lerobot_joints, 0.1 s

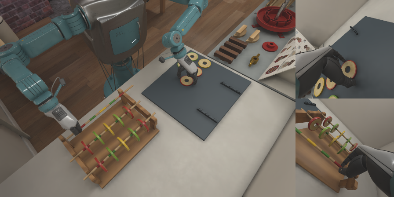R joints 115 84 -90 94 89 -62 4, 551 -488 107, 0 0 -100, 99 12 0, 0, tips 15 36 124, 17 54 125, 6 45 66. L joints 111 17 -102 93 58 -84 99, 610 61 24, 0 0 -100, -95 -31 0, 46, tips 15 -4 125, 15 -87 125, 7 -43 74. Torso joints 169. Base. Camera 979 -421 742, -47 30 -83, 62 78 -7
{"right_j1.pos": 114.7, "right_j2.pos": 83.9, "right_j3.pos": -89.9, "right_j4.pos": 94.2, "right_j5.pos": 89.4, "right_j6.pos": -62.4, "right_j7.pos": 3.8, "right_grip.pos": 0, "right_thumb_x.pos": 15.2, "right_thumb_y.pos": 35.6, "right_thumb_z.pos": 123.9, "right_index_x.pos": 16.6, "right_index_y.pos": 54.4, "right_index_z.pos": 125.3, "right_middle_x.pos": 6.2, "right_middle_y.pos": 44.5, "right_middle_z.pos": 66.4, "left_j1.pos": 111.0, "left_j2.pos": 16.7, "left_j3.pos": -102.2, "left_j4.pos": 93.4, "left_j5.pos": 57.6, "left_j6.pos": -83.8, "left_j7.pos": 99.5, "left_grip.pos": 48, "left_thumb_x.pos": 15.0, "left_thumb_y.pos": -4.1, "left_thumb_z.pos": 124.7, "left_index_x.pos": 15.3, "left_index_y.pos": -86.9, "left_index_z.pos": 125.4, "left_middle_x.pos": 6.5, "left_middle_y.pos": -43.1, "left_middle_z.pos": 74.2, "t1.pos": 168.6, "forward.pos": 0.0, "left.pos": 0.0, "turn_left.pos": 0.0}

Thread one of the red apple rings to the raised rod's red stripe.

{"right_j1.pos": 114.7, "right_j2.pos": 83.8, "right_j3.pos": -89.9, "right_j4.pos": 94.2, "right_j5.pos": 89.4, "right_j6.pos": -62.4, "right_j7.pos": 3.8, "right_grip.pos": 0, "right_thumb_x.pos": 15.9, "right_thumb_y.pos": 40.2, "right_thumb_z.pos": 123.2, "right_index_x.pos": 17.1, "right_index_y.pos": 50.3, "right_index_z.pos": 124.1, "right_middle_x.pos": 6.2, "right_middle_y.pos": 44.5, "right_middle_z.pos": 66.3, "left_j1.pos": 111.0, "left_j2.pos": 16.7, "left_j3.pos": -102.2, "left_j4.pos": 93.3, "left_j5.pos": 57.6, "left_j6.pos": -83.8, "left_j7.pos": 99.5, "left_grip.pos": 27, "left_thumb_x.pos": 14.9, "left_thumb_y.pos": -10.7, "left_thumb_z.pos": 124.7, "left_index_x.pos": 15.3, "left_index_y.pos": -81.9, "left_index_z.pos": 125.4, "left_middle_x.pos": 6.5, "left_middle_y.pos": -43.1, "left_middle_z.pos": 74.3, "t1.pos": 168.6, "forward.pos": 0.1, "left.pos": -0.1, "turn_left.pos": 0.0}
